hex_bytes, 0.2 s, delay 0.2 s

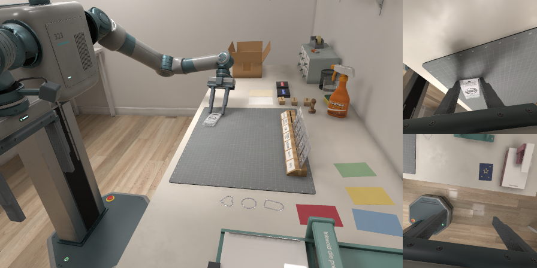R -328 323 402, 0 100 0, -22 0 -98, 128. L 35 543 1185, -23 80 -55, 93 0 -38, 53. Base. Camera 564, -4 49 87, 100 7 0

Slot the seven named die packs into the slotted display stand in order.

80080080080080080000074B8C17117E887389FA1C800800800
